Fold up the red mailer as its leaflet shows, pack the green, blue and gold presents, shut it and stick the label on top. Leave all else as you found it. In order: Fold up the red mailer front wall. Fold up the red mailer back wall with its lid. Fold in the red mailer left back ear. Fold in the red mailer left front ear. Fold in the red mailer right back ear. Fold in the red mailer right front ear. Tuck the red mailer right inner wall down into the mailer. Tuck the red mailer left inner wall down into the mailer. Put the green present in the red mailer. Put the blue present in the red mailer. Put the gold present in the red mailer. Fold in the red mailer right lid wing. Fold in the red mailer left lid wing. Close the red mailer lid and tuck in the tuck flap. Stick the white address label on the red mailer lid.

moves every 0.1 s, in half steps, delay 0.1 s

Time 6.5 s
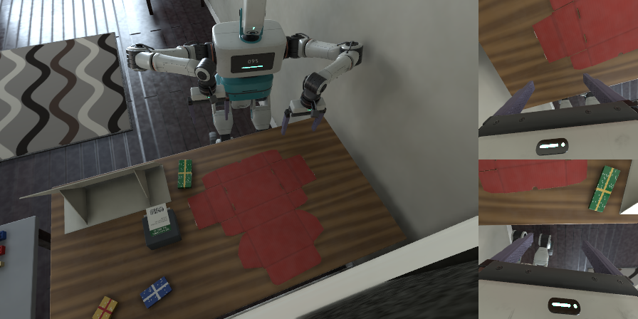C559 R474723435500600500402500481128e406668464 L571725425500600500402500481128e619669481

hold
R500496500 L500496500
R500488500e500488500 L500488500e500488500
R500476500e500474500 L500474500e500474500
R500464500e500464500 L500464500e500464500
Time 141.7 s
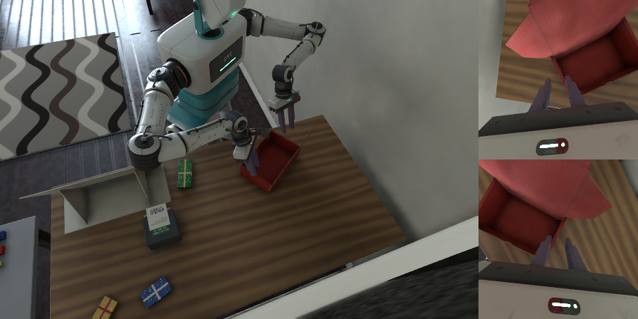C559 R523731377532594486471495404036e440653347 L561731431524594475419505441037e584667512

R450486527506464518500
R440488533505458519500
R437496537505458519500
R436500538506458521500
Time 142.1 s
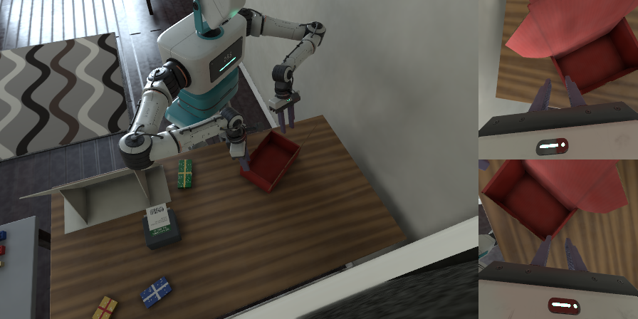C559 R513728383523597495497496400036e435652347 L561731430524594475419505441037e584667512

R434498537506458521500
R435498535506458521500e492492504
R441500535505462519500
R464500522503478513500
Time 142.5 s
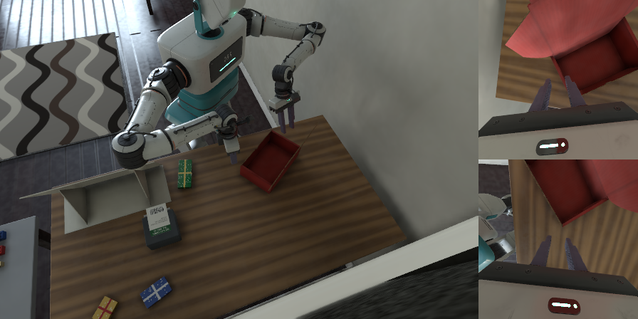C559 R498728391508600505529502404036e430652347 L561731431524594475419505441037e584667512

R487500507502492504500
hold
hold
hold
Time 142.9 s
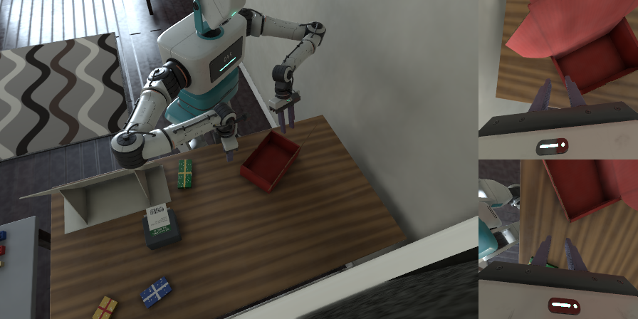C559 R495728392504600506535504406036e430652347 L561731431524594475419505441037e584667512

hold
R502500501
hold
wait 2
B499500497
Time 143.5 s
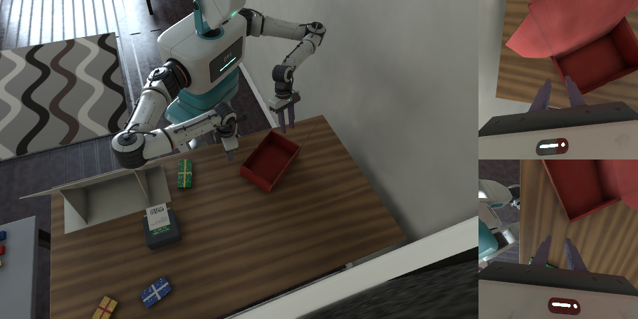C559 R495728393504600506535504406036e430652347 L561731431524594475419505441037e584667512

B495500489
R500500500 B489500477
L497500500 B483501464
R497500500 B479501453
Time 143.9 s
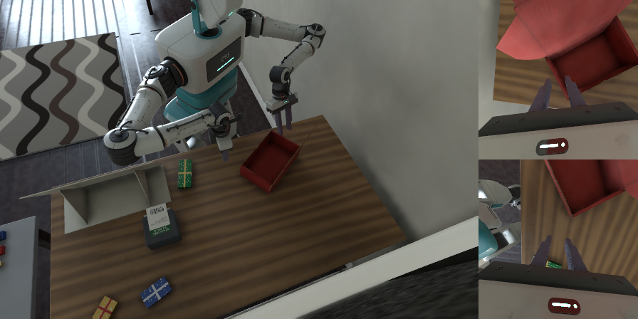C559 R489728393504600506530504405036e424652350 L556731428523594474416505445037e583667509

L498500499 B475501444
R498500499 B471501436
L498498499 B468502430
B466503426
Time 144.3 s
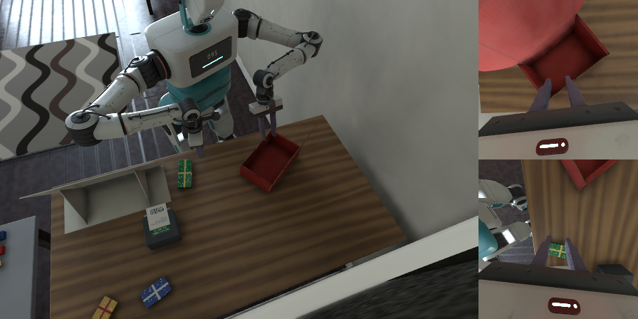C559 R463728397505600505513504401036e394652365 L536731419518594470408505461037e578667495

B466503424
L500500500 B466502424
R500500500 B467502427
B469502432
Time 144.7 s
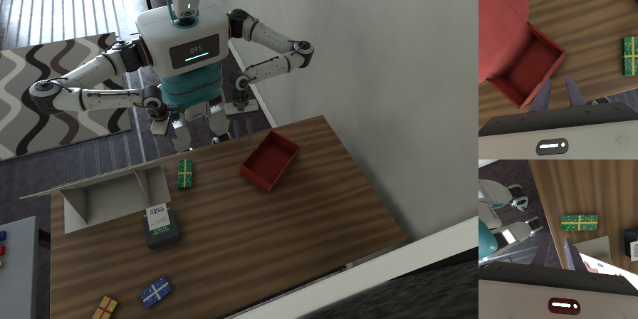C559 R433728409507600504489504401036e358652394 L508731413510594467401505484037e566667477

L502500501 B473502438
B476502446
B480501456
L502500501 B485500467
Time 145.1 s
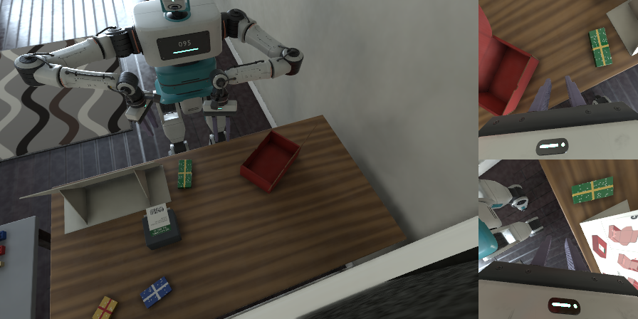C559 R411728423507600502472504404036e334652423 L486731414504594465400505502037e555667466

B491500479
B496500491
R504500498 L504502498
hold
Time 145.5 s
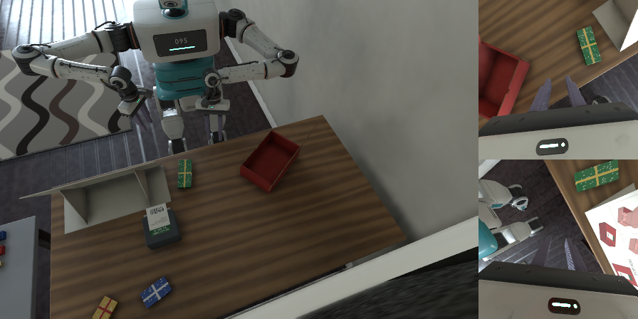C559 R405728428507600502466504406036e326652436 L480731415502594465400505507037e550667462

hold
L499500502
hold
hold
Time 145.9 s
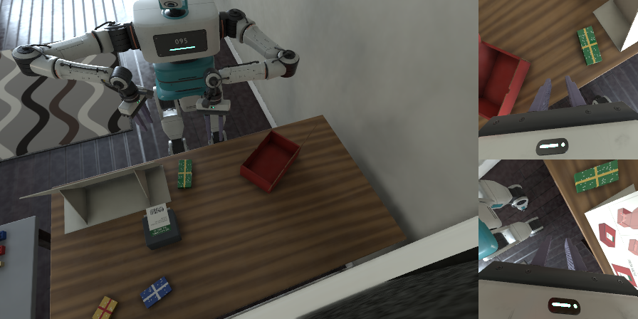C559 R406728428507600502467504406036e327652435 L480731415502594465400505507037e550667462

hold
L462502480496496502540
L425506462492490504540
L411506454490488502540
L413506455489488504540
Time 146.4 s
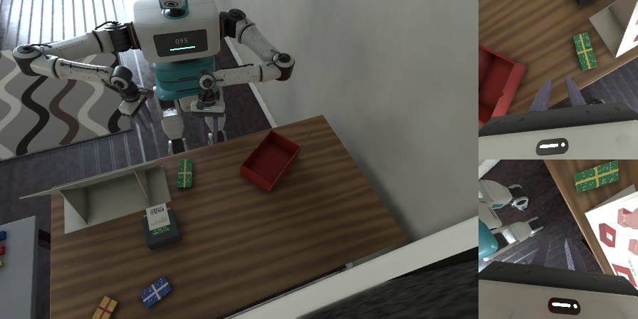C559 R406728428507600502467504406036e327652435 L472731411502593463400504503045e543669457

L414506456489488504521e416504460
L416512455489490504500
L424524454491490505500
L440536459492492504500
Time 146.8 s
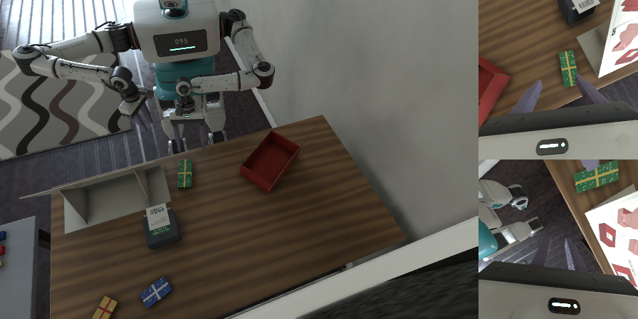C559 R406728428507600502467504406036e327652435 L454733400504590456400502494087e524671447

L469526475
L491508492
L501500498
hold
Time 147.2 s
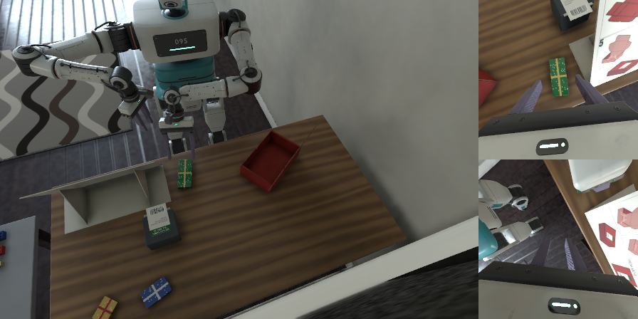C559 R406728428507600502467504406036e327652435 L446738395505588453400501490087e515674445

hold
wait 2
L501500498
hold
hold
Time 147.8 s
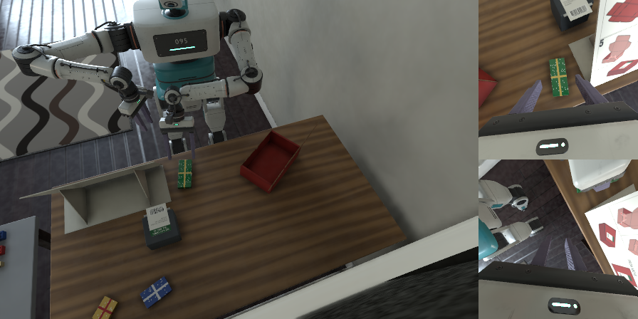C559 R406728428507600502467504406036e327652435 L446738394505588453400500491087e515674445

hold
L502534491
L504566480500502500500
L503580477e493532505
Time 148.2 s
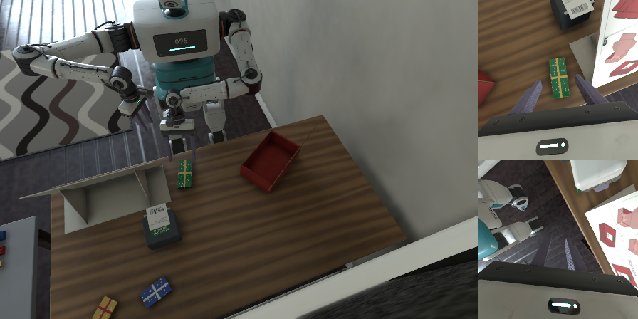C559 R406728428507600502467504406036e327652435 L446743393505588453400500491087e515676445

L503576477500502500477
L501564480
L500550484
L499526492
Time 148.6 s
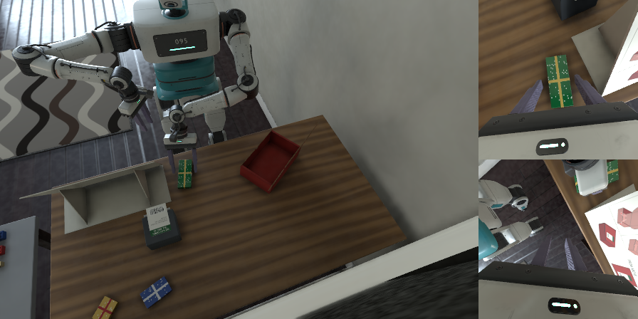C559 R406728428507600502467504406036e327652435 L447759388504588453400500492073e513683446

L500506497
L500500500
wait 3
L500500500500500500497
hold
hold
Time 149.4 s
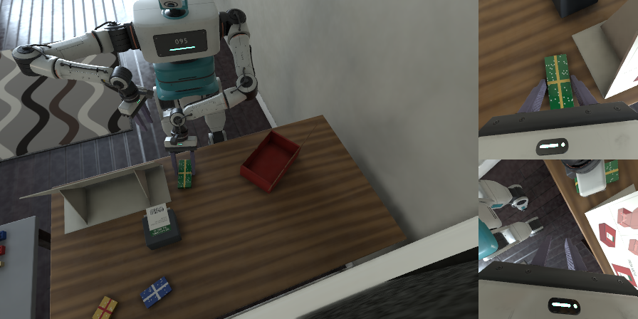C559 R406728428507600502467504406036e327652435 L447761387504588453400500492064e512685447

L500500500500500500497
hold
L500500500500500500497
hold
hold
